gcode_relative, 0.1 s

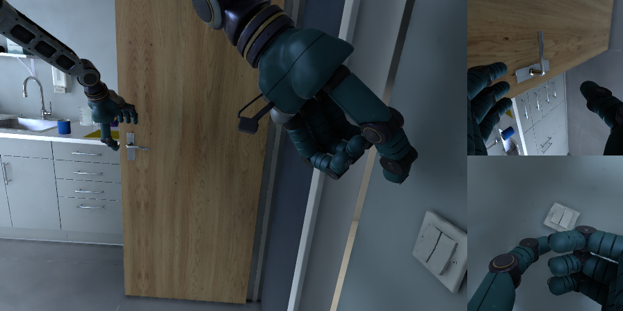R 176 -685 1316, -31 -72 -62, 89 0 -45, 0, tips 0 0 232, 37 18 173, 0 18 173, -37 18 173. L 1070 22 1118, 65 -9 -75, -75 11 -66, 130, tips 0 80 232, 37 -79 235, 0 -79 235, -37 -79 235. Camera -165 -450 1415, 96 -5 -29, -3 -100 9

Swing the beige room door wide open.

T2 G91 G1 X-12.7 Y0.2 Z0.2 A0.3 B0.8 C0.0 S162.8
T2 M100 (thumb) 0.0 5.1 0.1
T2 M100 (index) 0.0 -5.6 0.1
T2 M100 (middle) 0.0 -5.6 0.1
T2 M100 (ring) 0.0 -5.7 0.1
